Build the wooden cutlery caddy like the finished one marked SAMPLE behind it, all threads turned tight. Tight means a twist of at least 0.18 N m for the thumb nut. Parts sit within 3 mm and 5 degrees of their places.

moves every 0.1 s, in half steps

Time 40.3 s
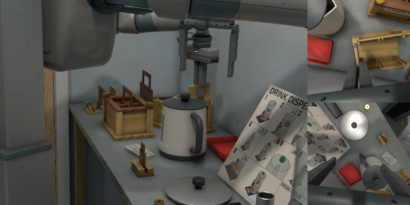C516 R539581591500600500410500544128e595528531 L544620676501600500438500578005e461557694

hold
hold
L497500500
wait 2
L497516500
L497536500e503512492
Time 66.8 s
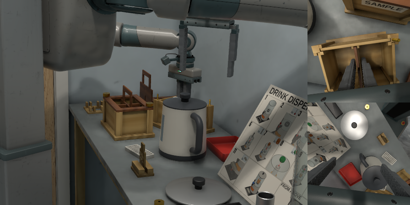C516 R539581591500600500410500544128e595528531 L532641691500600500437500578032e447566697

hold
hold
L498488499
L498470499
L497448500e505472513
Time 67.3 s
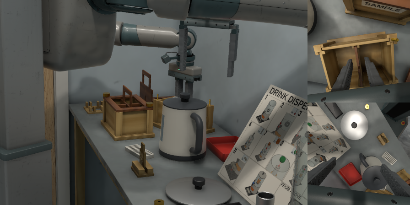C516 R539581591500600500410500544128e595528531 L532640691500600500437500578034e447566697

L497426500
L495420504502502501500
L492422511500508500500
L485434524500518500500
L478442538500532500500
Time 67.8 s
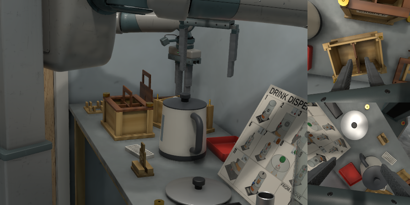C516 R539581591500600500410500544128e595528531 L531624694500600500442500582034e446558701

L469452554500544500500
L464458568500556500500
L459464579499566502500
L454466588500574500500
L451468593500580500500
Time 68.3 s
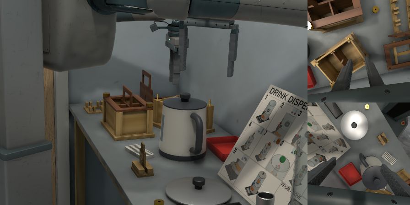C516 R539581591500600500410500544128e595528531 L523615709500600500484500599034e438550707

L448472593500584500500
L450472594502586501500e463462520
L449474592502586501500e467462518
L452474591501586498500
L451474593500586500500
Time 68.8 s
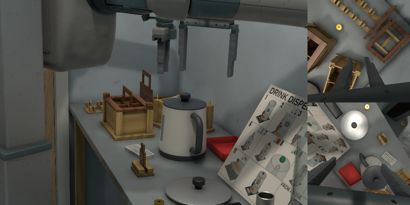C516 R539581592500600500410500544128e595528531 L512610729500600500545500589034e429543712

L450474594501586498500
L450476594502584501500
L452480591501578498500
L455486586500570500500
L460498577501560498500
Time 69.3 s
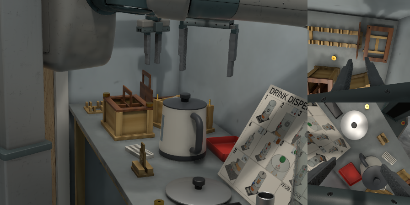C516 R539581592500600500410500544128e595528531 L502606749500600499586500551034e424538714

L464510568503550500500
L472524549503536500500
L481534530
L491532513
L495522504
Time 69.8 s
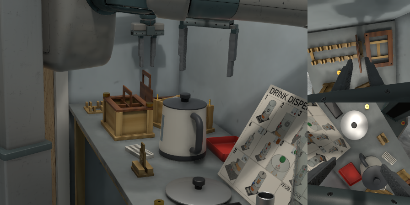C516 R539581592500600500410500544128e595528531 L498612758500600500595500533034e424539713

hold
hold
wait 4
L501496496
hold
hold
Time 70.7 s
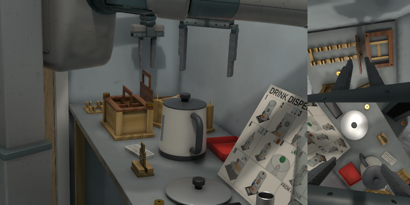C516 R539581592500600500410500544128e595528531 L498613758500600500595500533034e424540713

hold
L500518497
L500538497500502500500e516512494
L500554497
L500552497
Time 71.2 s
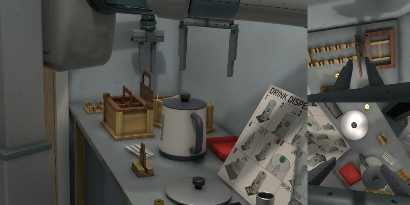C516 R539581592500600500410500544128e595528531 L498619758500600500595500532034e425541713

L500536497
hold
hold
hold
L498496499500500500466
hold
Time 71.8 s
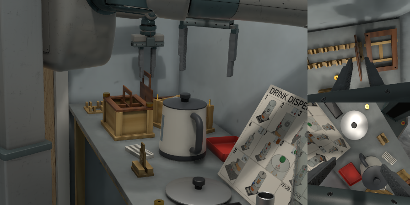C516 R539581592500600500410500544128e595528531 L498623758500600500595500532023e426543712

hold
hold
L498494496
L498476496
L498456496
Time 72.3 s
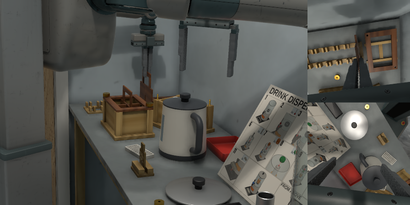C516 R539581592500600500410500544128e595528531 L498621758500600500595500532005e426543712

L501436496
L503426490
L509428477500496500500
L517430463500494500500
L525438444500490500500
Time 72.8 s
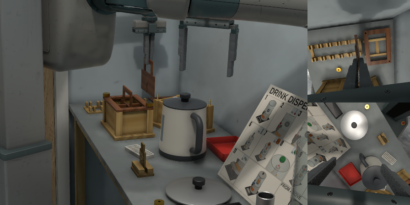C516 R539581592500600500410500544128e595528531 L500607754500600500594500534005e424537714

L534444428500490500500
L545450407500486500500e520484500
L554454391499484502500e532486496
L561458374497482500500e539490494
L564458366497480500500e549494491
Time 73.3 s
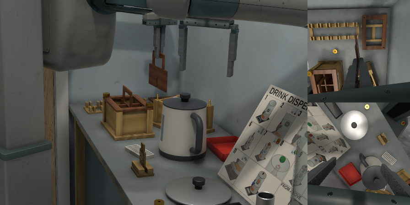C516 R539581592500600500410500544128e595528531 L511597733500600500590500544005e426534714

L569460360498478499500e558496488
L567460361500478500500
L565464365500480500500
L560470375497482500500
L552482390497484500500
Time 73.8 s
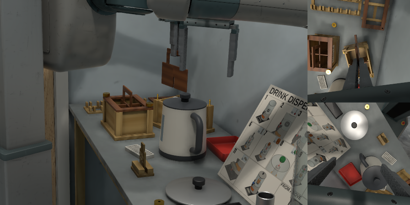C516 R539581591500600500410500544128e595528531 L525590705500600500582500557005e439533711

L545494407498486499500
L535512424500490500500
L528526441
L515536462500496500500
L508538479
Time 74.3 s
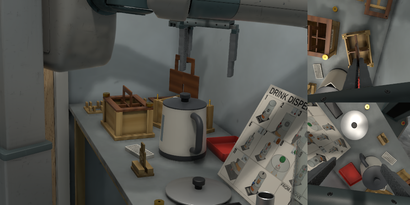C516 R539581591500600500410500544128e595528531 L532594692500600500578500562005e448536707

L501528491
hold
L498504499
hold
L498500499
hold
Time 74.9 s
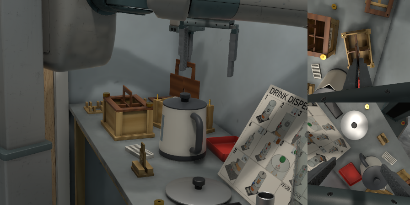C516 R539581591500600500410500544128e595528531 L532597691500600500578500562005e449539706

hold
hold
hold
L494498501
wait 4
L498500499
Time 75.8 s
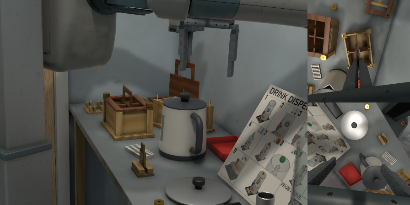C516 R539581591500600500410500544128e595528531 L532597691500600500578500562005e448539706

L500504497
L500506497
L500508497
L498508499
L498508499e501500498
